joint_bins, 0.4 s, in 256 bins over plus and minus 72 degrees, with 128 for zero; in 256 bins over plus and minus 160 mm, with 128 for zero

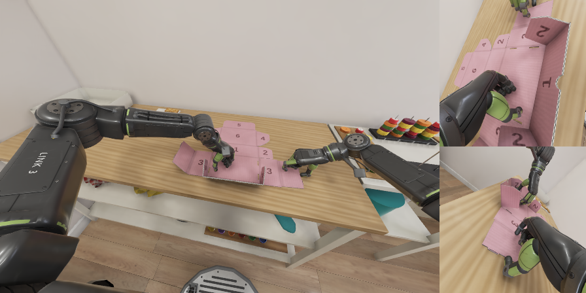R joints 66 53 -72 74 128 -70 -80, 501 -234 8, 1 25 -97, 3 97 25, 36, tips 15 11 110, 15 81 111, 6 44 74, -10 40 66, -21 39 59. L joints 98 30 -109 98 85 -51 24, 485 55 23, -14 15 -98, -67 71 21, 41, tips 15 -19 124, 21 -74 125, 4 -75 125, -12 -76 122, -28 -78 109. Torso joints 381. Base. Head 8 43. Camera 100 9 495, 73 10 -68, 14 -99 0

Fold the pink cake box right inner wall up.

130 129 129 130 128 127 131 56 128 128 128 128 128 128 128 128 128 128 128 128 128 128 128 128 128 128 128 128 128 128 142 128 128 128 129 127 128 127 128 128 128 128 128 128 128 128 128 128 128 128 128 128
